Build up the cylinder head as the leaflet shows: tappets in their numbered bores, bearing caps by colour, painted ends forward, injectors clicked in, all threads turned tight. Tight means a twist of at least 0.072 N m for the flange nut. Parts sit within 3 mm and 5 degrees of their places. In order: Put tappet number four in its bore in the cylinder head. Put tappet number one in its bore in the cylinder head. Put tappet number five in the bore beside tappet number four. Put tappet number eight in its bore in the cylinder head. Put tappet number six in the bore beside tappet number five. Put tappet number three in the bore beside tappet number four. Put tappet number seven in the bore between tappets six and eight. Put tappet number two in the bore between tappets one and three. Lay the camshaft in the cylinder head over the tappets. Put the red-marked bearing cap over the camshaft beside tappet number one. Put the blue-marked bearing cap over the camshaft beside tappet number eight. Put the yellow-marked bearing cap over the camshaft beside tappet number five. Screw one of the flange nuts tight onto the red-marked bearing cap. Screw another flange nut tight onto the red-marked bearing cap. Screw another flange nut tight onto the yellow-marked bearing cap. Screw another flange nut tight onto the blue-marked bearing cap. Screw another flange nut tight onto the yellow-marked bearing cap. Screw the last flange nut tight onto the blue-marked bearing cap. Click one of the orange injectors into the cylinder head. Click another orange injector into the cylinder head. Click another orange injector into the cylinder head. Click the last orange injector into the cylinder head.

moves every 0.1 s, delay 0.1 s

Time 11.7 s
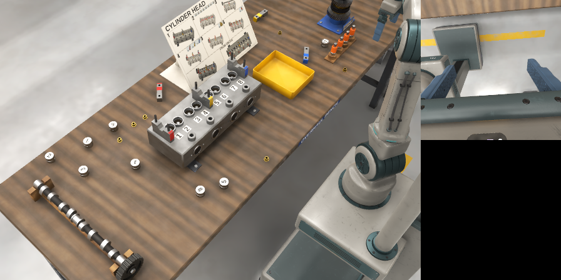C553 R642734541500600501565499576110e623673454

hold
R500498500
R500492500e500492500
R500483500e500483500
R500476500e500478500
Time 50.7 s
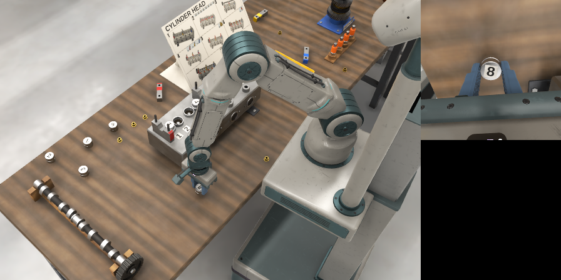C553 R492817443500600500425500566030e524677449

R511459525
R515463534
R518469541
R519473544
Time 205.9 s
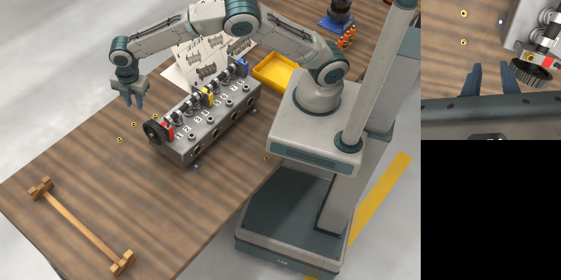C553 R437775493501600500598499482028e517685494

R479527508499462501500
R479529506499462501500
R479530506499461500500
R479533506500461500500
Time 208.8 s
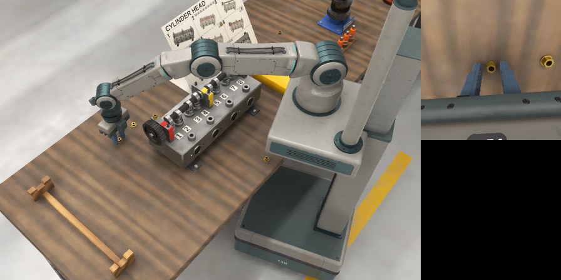C553 R417826498500600500553500585028e497732504

hold
R500500500500500500479
hold
hold
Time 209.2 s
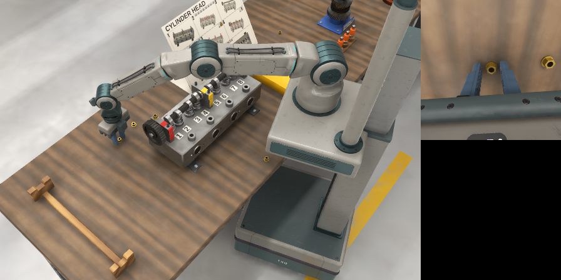C553 R417827498500600500553500585026e497733504

hold
hold
hold
R501492500
R501482500
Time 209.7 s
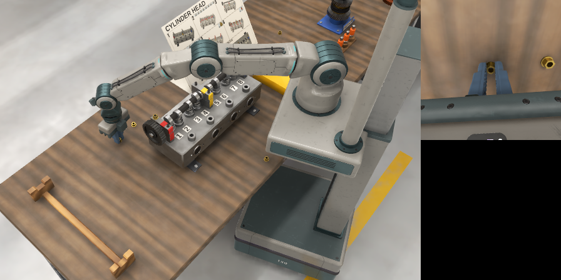C553 R417826498500600500553500585012e497732504

R500466500500497500500
R501454500500493500500
R504446499500483500500
R508444497500472500500
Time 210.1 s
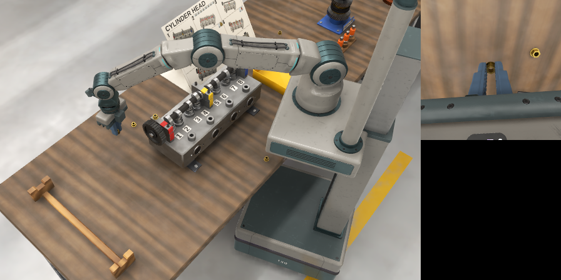C553 R417811498500600500547500588012e499723504

R512449495500464500500
R515456494500461499500
R517463494500460499500
R517468493499460499500
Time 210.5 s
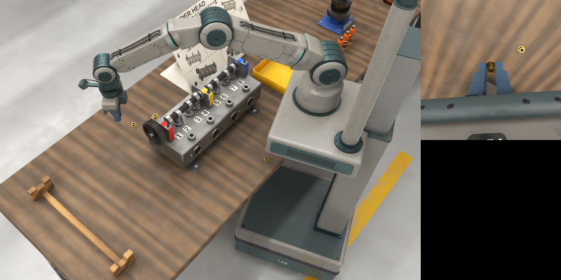C553 R422791496500600500496500600012e504705506

R518473493499460500500
R519476493500460500500
R520479492500459500500
R519481492500459499500
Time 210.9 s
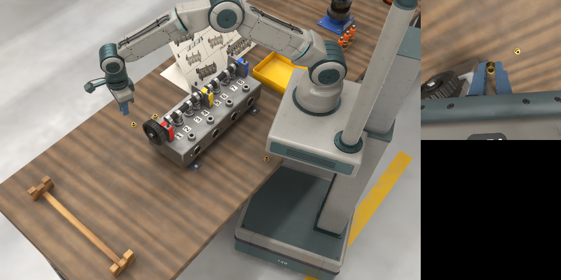C553 R430780493500600500441500581012e511692509

R519484493500460499500
R520485493500460500500
R520487492500460500500
R520488492500460500500
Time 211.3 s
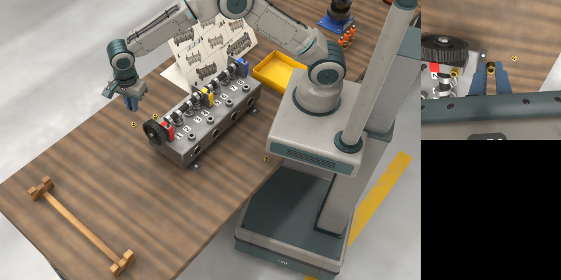C553 R439772489500600500404500527012e518682513

R520490492499460499500
R520491492499459499500
R520492492500459500500
R519493492500460500500
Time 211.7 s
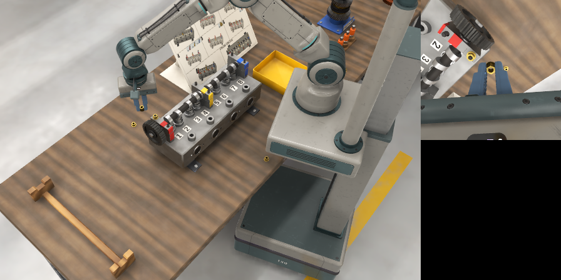C553 R447769486500600500403500476012e522678516

R519495493500460500500
R519496493500460500500
R519498492499460499500
R519499492499460499500
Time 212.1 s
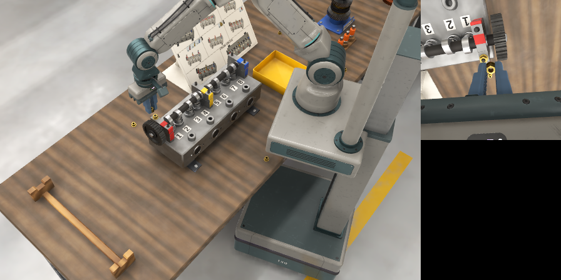C553 R456767482500600500438500421012e527673521

R518501493500460500500
R517502493500460500500
R516505494500460500500
R514508495500461499500
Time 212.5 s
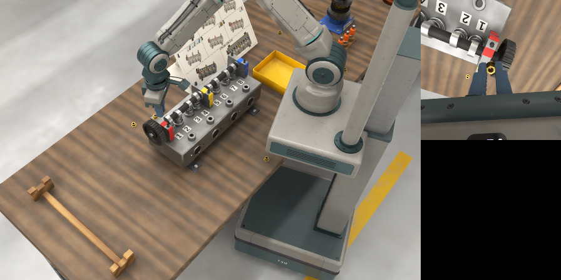C553 R463768479500600500492500400012e529672525

R511511496499466499500
R507513497499473500500
R503513498500485500500
R501512500500495500500
